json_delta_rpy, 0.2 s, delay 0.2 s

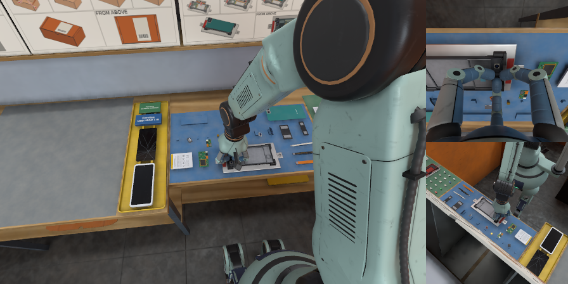R 368 105 846, 0 0 -100, 51 86 0, 7, tips 0 -13 133, 10 8 134, -8 4 132. Base. Camera 42 203 1488, 53 -6 -85, -10 -99 0

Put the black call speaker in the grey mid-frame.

{"arm": {"thumb": {"thumb_x": 0.0, "thumb_y": -3.6, "thumb_z": 1.9}, "index": {"index_x": 3.9, "index_y": 4.6, "index_z": 2.5}, "middle": {"middle_x": -1.3, "middle_y": 0.8, "middle_z": 0.2}}}
